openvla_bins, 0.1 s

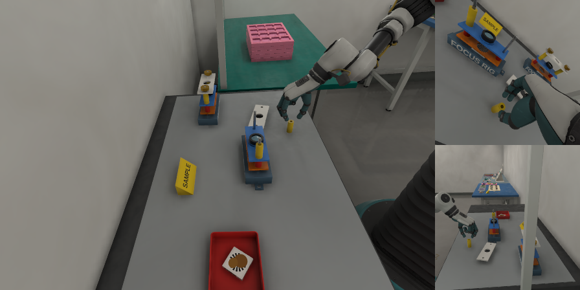R 257 -99 777, 7 74 67, -100 4 6, 28, tips 15 26 124, 24 69 125, 7 68 126, -10 40 66, -21 39 59. Base. Camera 538, -7 -74 -67

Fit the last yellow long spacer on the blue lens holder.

128 128 128 128 128 128 74 128 128 128 128 128 128 128 128 128 128 128 128 128 128 128 128 128 128
